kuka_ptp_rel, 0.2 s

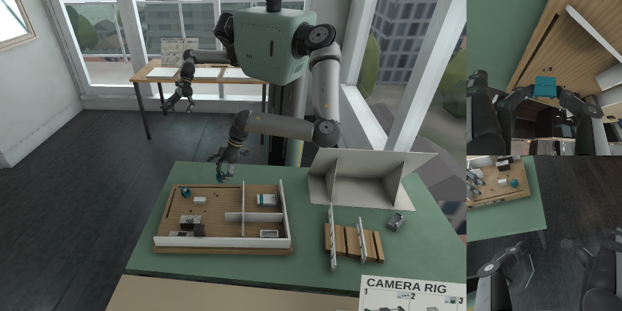R joints -50 23 55 135 -72 -5 133, 301 -379 220, 62 35 -70, 49 -87 0, 56, tips 0 -37 145, 23 98 133, 0 36 147, -23 100 132. L joints 47 34 -75 114 -70 -55 36, 457 60 123, 39 -16 -91, 38 92 1, 27, tips 0 24 144, 23 -92 138, 0 -21 146, -23 -103 128. Torso joints 930. Base. Camera 1057 698 868, -59 -55 -59, -67 74 -3

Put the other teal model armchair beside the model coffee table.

R: PTP_REL {A1 -0.04, A2 0.02, A3 0.10, A4 0.11, A5 -0.04, A6 0.05, A7 0.12}
R: GRIP(56.1)
L: PTP_REL {A1 0.54, A2 -3.75, A3 -0.08, A4 -3.87, A5 -3.88, A6 -2.72, A7 9.89}
L: GRIP(12.4)
